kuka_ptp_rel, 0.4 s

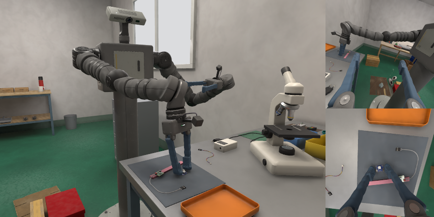R joints 67 -15 -3 24 148 99 -34, 740 -47 842, 16 5 -99, 31 -95 0, 32. L joints -2 40 21 113 -86 107 -87, 384 261 1067, 9 -99 -7, -99 -10 13, 124. Camera 1241 -382 1150, -87 46 -19, 47 88 0

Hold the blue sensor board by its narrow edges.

R: PTP_REL {A1 -0.66, A2 0.13, A3 -0.02, A4 1.24, A5 -0.05, A6 0.45, A7 -0.36}
